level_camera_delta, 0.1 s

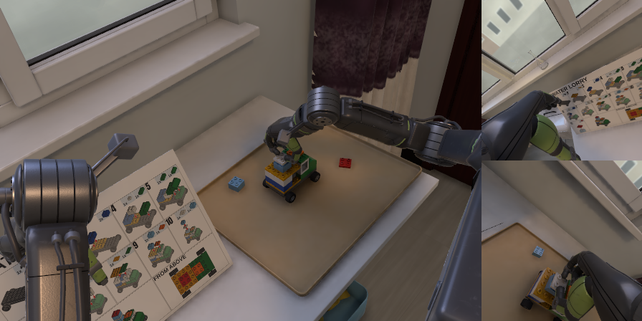R 37 719 782, 1 100 1, -70 0 72, 8, tips 18 31 107, 18 62 108, 6 45 64, -10 43 57, -22 42 52. L -278 469 339, 0 100 0, 84 0 -54, 96, tips 15 12 123, 21 -106 124, 4 -106 125, -13 -107 122, -28 -104 102. Base. Camera 835, -6 67 74, 100 9 0

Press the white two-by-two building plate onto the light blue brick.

R500502499500500500492t500504498i501495498m500500500r500500499l500500500 L500500500 B500500500
